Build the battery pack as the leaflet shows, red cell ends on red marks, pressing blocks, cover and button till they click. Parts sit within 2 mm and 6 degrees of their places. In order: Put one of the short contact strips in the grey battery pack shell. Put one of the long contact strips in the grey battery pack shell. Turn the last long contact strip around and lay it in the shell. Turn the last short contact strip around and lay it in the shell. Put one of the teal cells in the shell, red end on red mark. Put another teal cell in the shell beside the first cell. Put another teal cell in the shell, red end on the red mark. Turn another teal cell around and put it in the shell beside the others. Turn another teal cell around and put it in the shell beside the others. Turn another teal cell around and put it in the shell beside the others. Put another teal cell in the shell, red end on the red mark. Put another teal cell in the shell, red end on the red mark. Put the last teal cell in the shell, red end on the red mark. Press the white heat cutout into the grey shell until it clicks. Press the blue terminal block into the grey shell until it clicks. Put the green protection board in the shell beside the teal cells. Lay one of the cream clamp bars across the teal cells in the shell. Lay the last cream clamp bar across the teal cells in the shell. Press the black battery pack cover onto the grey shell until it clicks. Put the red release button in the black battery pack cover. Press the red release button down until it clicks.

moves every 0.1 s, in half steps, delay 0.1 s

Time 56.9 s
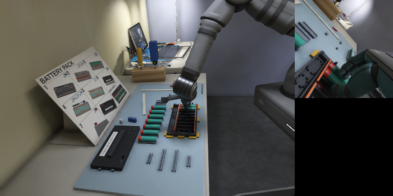C527 R526612445507597524523475594022t513522605i517555605m504557605e564512427

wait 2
R499486503i499504501
R495472503i499505501e512486505
R465462512496500500500i500504501
R433462520490498503500i501500500
R405474530484498504500i501498499
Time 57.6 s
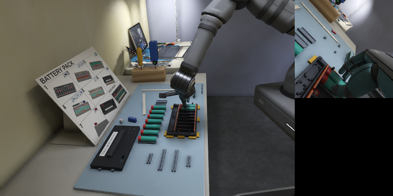C527 R521607446507597522524477595024t513522605i517560606m504557605e565510428

R393486534479498507500
R390496536475498509500i500498500
R398502534475498509500
R424508527479498507500
R453512518483498507500
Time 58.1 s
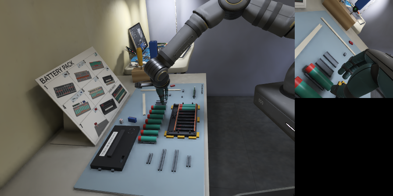C527 R500606453502600505523495597023t513522605i517557606m504557605e561519431

R478510509489498506500
hold
hold
hold
R500518500500498500500
R501536502
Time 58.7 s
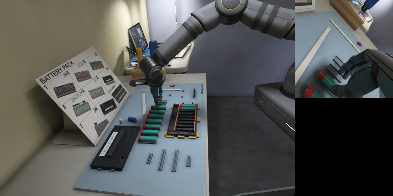C527 R497608454500600500522500597023t513522605i517557606m504557605e561521433

R501542502
R498532501t500503500i500496500m500498500
R500516500t500506500i500494500m500496500
R500508500i500494500m500496500
Rt500506499i500493499m500495500
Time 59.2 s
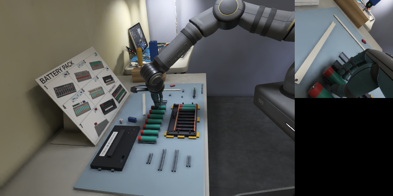C527 R497614454500600500522500598017t513525605i517553606m504555605e559525433

Rt500500499i500498499m500495500
Rt500502499i500497499m499500500
Rt500508498i500495498m500500499
Rt501513497i500492498m500499499
Rt501516496i500490497m500497499
Rt501514496m500496499
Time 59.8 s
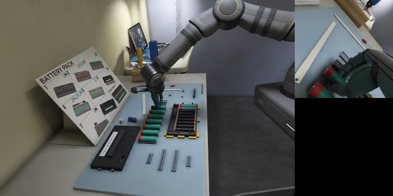C527 R497614454500600500522500598014t513526605i518552606m503553605e559525433

Ri499490497
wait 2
R500484500
R504470498
R526452486503500496500
R555450471508500494500
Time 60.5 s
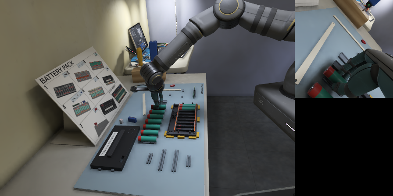C527 R497612454500600500522500598013t513526605i518552606m503553605e561521433

R590462452515500490500
R611480441521500484500
R617498438525500482500e516458475
R604506445524500481500
R571514460521500484500
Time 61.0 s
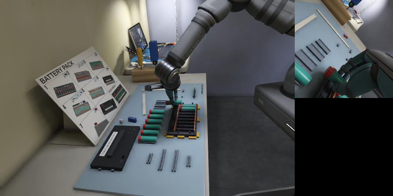C527 R517606444509599513521485597013t513526605i518552606m503553605e565510428

R540518477516502487500
R517516489510502493500
R505510497
hold
hold
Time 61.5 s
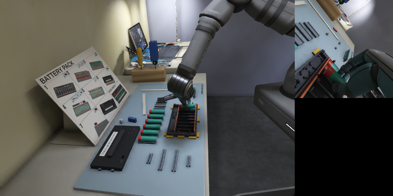C527 R525609440515596522520475595013t513526605i518552606m503553605e563512426

hold
hold
R500504500
R498508501500502500500
R496510502
R492506502
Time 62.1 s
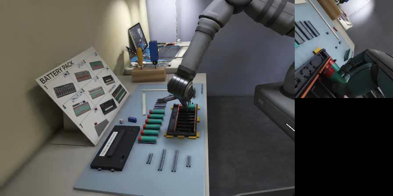C527 R525610440516596522521475595013t513526605i518552606m503553605e562513426

R494506501501500502500
R497506499501500506500
R504510498501500511500
R506510499503500514500
R506508499502500512500
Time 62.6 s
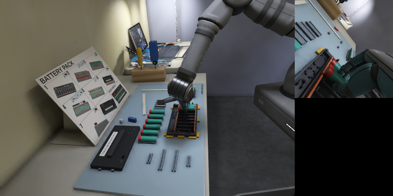C527 R525612440511597523522475594013t512526605i518552606m503553605e562513426

R504506500503500510500
hold
hold
Rt502513496m500495497
hold
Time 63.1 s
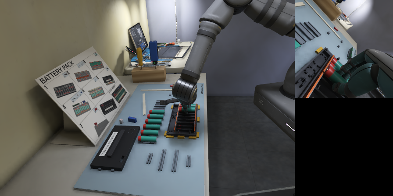C527 R525613440506597524523475594013t512526605i518551606m503552605e562513426

hold
hold
hold
Rt501509498i499493498m501497499
Rt500503500i500498500m500499500
Rt500499500i500501500m500501500
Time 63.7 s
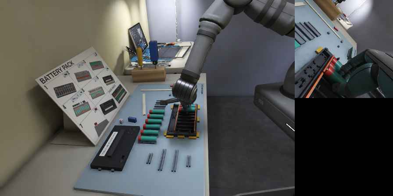C527 R525613440506597524523475594014t513525605i517551606m504552605e562513426

Rt500499500i500502500m499502500
Rt500499500i500503500m500502500
Rt500498499i500504500m500503500
Rt500497499i500505500m500503500
Ri500506500m500501500
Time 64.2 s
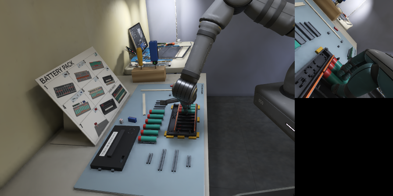C527 R525613440506597524523475594020t512522605i518553605m503556605e562513426

Ri500506500
Ri500506501
Ri500506501
hold
Ri501506502
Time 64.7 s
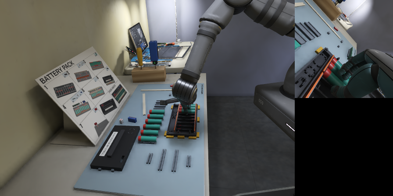C527 R525612440506597524523475594022t512520604i517555605m503556605e562513426

hold
Ri501507502
hold
R499498503
R499486503
R497474504500496500500i500507501
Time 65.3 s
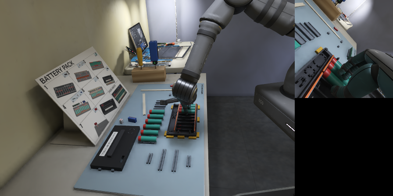C527 R525612440506597524523475594024t512520604i518559607m503556605e562512426

R493468504498480501500i500503499
R488470502498460501500t500501500i499497499m500501500
R480478504497434499500i500496499
R473486505497414499500
R470490507497400499500e552452509
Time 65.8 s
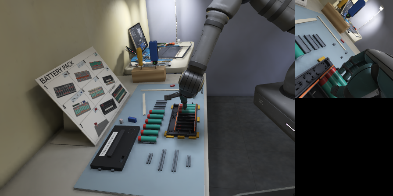C527 R521606441498597524491476597024t512521604i518558606m503556605e569504425

R470494507496396500500i500499500e556456516
R470496507495394498500e557464522
R470498507496394497500e553474528
R470500507496394497500m500501501e554486542
R467500506496394497500e552502560
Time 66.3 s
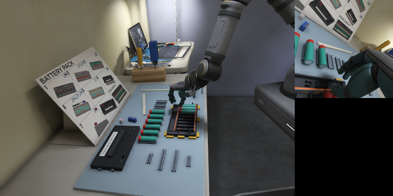C527 R514605441484598514424479562023t512521604i518558606m503557605e580497430

R468500508495394496500e557520583
R468502508497394495500e567546609
R469502510497394495500e583584635
R468500512500394496500e592630648
R465494519501396497500e582668638
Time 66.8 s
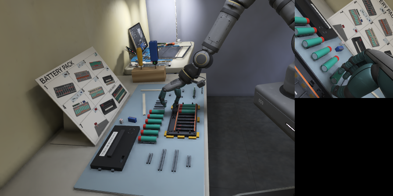C527 R507606441485599498402485489024t512521604i518558606m503558606e594508452

R462492522502398499500e548682604
R461494521500398500500e495670559
R463498515500396500500e444642518
R464502510501396497500
R467506506501400497500
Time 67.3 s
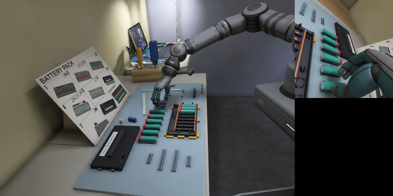C527 R499606444491599490438487423024t512521604i518558606m503558606e592541464

R470510503503414496500
R477512499502434499500
R486510499502462499500
hold
R497500499
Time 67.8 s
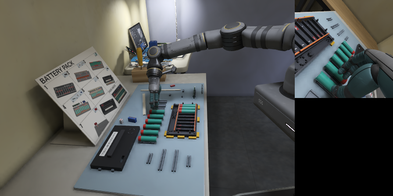C527 R495608445497599488478488403024t512521604i518558606m503558606e572549454

hold
hold
hold
R500502500
R503518501500498500500
R503534501
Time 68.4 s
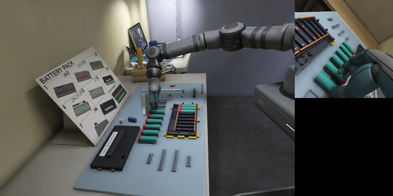C527 R495608445498599488478488403024t512521604i518558606m503558606e572549454

R503538501
R500530500t500502501i500496500m500496500
R500516500t500504501i500494500m500494500
R500508500t500505500i500494499
Rt500506500i500493500m500494500
